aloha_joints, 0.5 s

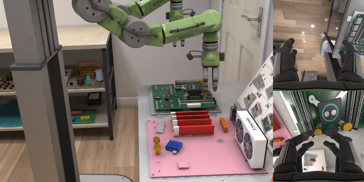R joints -25 24 16 55 139 116 82, 556 16 71, 4 -3 -100, 11 99 -3, 29, tips 18 -23 147, 18 23 147, -18 23 146, -18 -22 146. L joints 24 -15 58 73 66 -155 140, 435 356 168, 0 0 -100, 13 -99 0, 126, tips 18 74 147, 18 -74 147, -18 -74 147, -18 74 147. Torso joints 784. Base. Camera 368 -1186 588, -8 91 -41, 100 7 -4
[0.421, -0.266, 1.008, 1.272, 1.158, -2.710, 2.440, 1.00, 0.018, 0.074, 0.147, 0.018, -0.074, 0.147, -0.018, -0.074, 0.147, -0.018, 0.074, 0.147, -0.442, 0.427, 0.287, 0.959, 2.420, 2.029, 1.437, 0.23, 0.018, -0.023, 0.147, 0.018, 0.023, 0.147, -0.018, 0.023, 0.146, -0.018, -0.022, 0.146, 0.784, 0.000, 0.000, 0.000]

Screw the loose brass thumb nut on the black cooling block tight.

[0.421, -0.266, 1.008, 1.272, 1.158, -2.710, 2.441, 1.00, 0.018, 0.074, 0.147, 0.018, -0.074, 0.147, -0.018, -0.074, 0.147, -0.018, 0.074, 0.147, -0.471, 0.358, 0.392, 0.923, 2.456, 1.989, 0.317, 0.23, 0.018, -0.023, 0.147, 0.018, 0.023, 0.146, -0.018, 0.023, 0.146, -0.018, -0.021, 0.146, 0.784, 0.000, 0.000, 0.000]
